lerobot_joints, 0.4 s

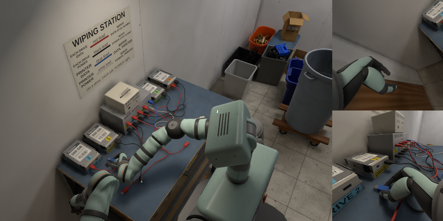R joints 84 6 -100 61 71 -107 -142, 597 -1 11, 73 14 -67, 18 -98 0, 3, tips 13 28 104, 13 51 105, 6 37 56. L joints 68 83 -45 131 113 -131 128, 421 314 232, -7 16 -98, -91 -42 0, 16, tips 13 -19 104, 13 -59 105, 6 -36 62. Torso joints 287. Base. Camera -31 488 1132, 38 -59 -71, -84 -54 0
{"right_j1.pos": 84.0, "right_j2.pos": 6.2, "right_j3.pos": -99.9, "right_j4.pos": 60.5, "right_j5.pos": 70.5, "right_j6.pos": -106.9, "right_j7.pos": -141.5, "right_grip.pos": 4, "right_thumb_x.pos": 13.4, "right_thumb_y.pos": 27.9, "right_thumb_z.pos": 104.1, "right_index_x.pos": 13.1, "right_index_y.pos": 50.7, "right_index_z.pos": 105.0, "right_middle_x.pos": 5.8, "right_middle_y.pos": 36.5, "right_middle_z.pos": 56.5, "left_j1.pos": 68.3, "left_j2.pos": 83.1, "left_j3.pos": -45.3, "left_j4.pos": 131.4, "left_j5.pos": 112.5, "left_j6.pos": -130.7, "left_j7.pos": 127.7, "left_grip.pos": 20, "left_thumb_x.pos": 12.6, "left_thumb_y.pos": -19.3, "left_thumb_z.pos": 104.3, "left_index_x.pos": 12.6, "left_index_y.pos": -59.4, "left_index_z.pos": 105.3, "left_middle_x.pos": 5.6, "left_middle_y.pos": -36.4, "left_middle_z.pos": 62.2, "t1.pos": 286.6, "forward.pos": 0.0, "left.pos": 0.0, "turn_left.pos": 0.0}

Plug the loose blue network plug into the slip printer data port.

{"right_j1.pos": 87.4, "right_j2.pos": 9.8, "right_j3.pos": -97.2, "right_j4.pos": 66.7, "right_j5.pos": 74.8, "right_j6.pos": -112.4, "right_j7.pos": -139.4, "right_grip.pos": 0, "right_thumb_x.pos": 14.0, "right_thumb_y.pos": 38.0, "right_thumb_z.pos": 100.1, "right_index_x.pos": 15.0, "right_index_y.pos": 39.9, "right_index_z.pos": 101.1, "right_middle_x.pos": 5.8, "right_middle_y.pos": 37.6, "right_middle_z.pos": 52.9, "left_j1.pos": 68.4, "left_j2.pos": 83.2, "left_j3.pos": -45.3, "left_j4.pos": 131.5, "left_j5.pos": 112.6, "left_j6.pos": -130.7, "left_j7.pos": 127.8, "left_grip.pos": 20, "left_thumb_x.pos": 12.7, "left_thumb_y.pos": -19.5, "left_thumb_z.pos": 104.2, "left_index_x.pos": 12.4, "left_index_y.pos": -59.3, "left_index_z.pos": 105.3, "left_middle_x.pos": 5.5, "left_middle_y.pos": -36.9, "left_middle_z.pos": 62.3, "t1.pos": 286.6, "forward.pos": 0.0, "left.pos": 0.0, "turn_left.pos": 0.0}
